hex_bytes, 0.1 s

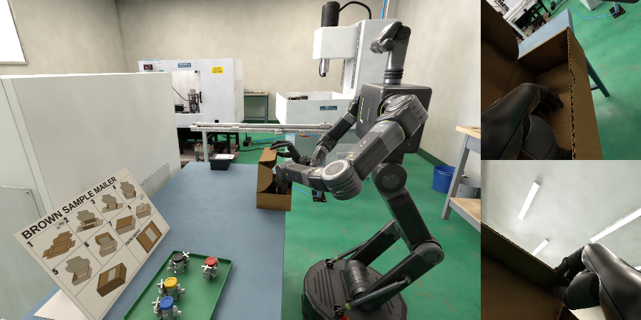R 152 379 1175, -98 5 19, -5 -100 1, 0, tips 15 40 124, 26 55 126, 5 55 126, -12 55 122, -28 51 109. L 180 592 1061, 0 100 1, 16 1 -99, 72, tips 15 -2 124, 21 -88 125, 4 -91 125, -13 -92 122, -27 -92 108. Base. Camera 1409, -1 34 94, 100 2 0

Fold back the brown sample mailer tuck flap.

81F78D7C67D88467FAFDF800800800800800800800800800800800800800800800800800800800800800411800800800800800800800800800800800800800800800800800800
